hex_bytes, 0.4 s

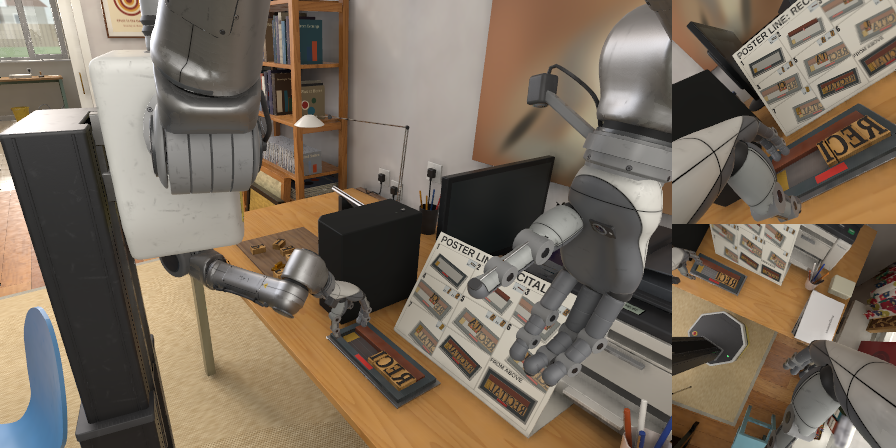R 146 223 307, -74 61 -28, 57 79 22, 104, tips 9 -10 133, 25 112 135, 7 113 135, -11 113 131. L 35 657 874, 5 100 3, -77 6 -63, 60, tips 12 -13 134, 26 -88 136, 7 -89 136, -11 -43 71. Base. Camera 750, 0 40 92, 100 0 0

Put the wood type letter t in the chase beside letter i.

80080080080080080000080080080080080080080080080080080080036D9277998107D85C16D7800800800800800800800800800800800800800800800
